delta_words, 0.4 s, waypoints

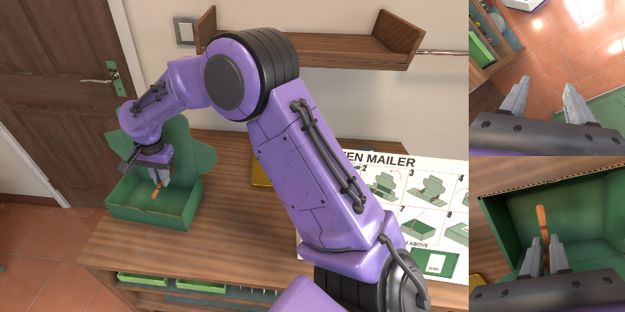R -208 494 436, 0 100 0, -98 0 21, 15. L -481 408 15, 0 100 0, -72 0 -69, 56. Base. Head -44 43. Camera 607, 0 68 74, 100 0 0

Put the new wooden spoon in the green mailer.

R left 28 down 80 away 4 tipleft 1 close 4 L right 0 tipaway 0 B500500499
